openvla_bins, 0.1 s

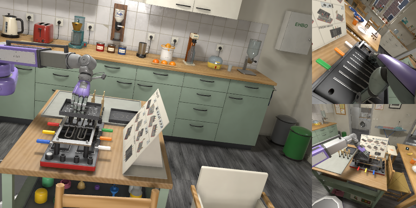R -352 24 1429, -19 90 38, 6 40 -92, 93, tips 12 -17 117, 21 124 105, 4 125 110, -12 125 106, -30 119 84. Base. Camera 1580, 17 -92 -34

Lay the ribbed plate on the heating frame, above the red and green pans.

128 129 128 128 128 128 255 128 128 128 128 128 128 128 128 128 128 128 128 128 128 128 128 128 128
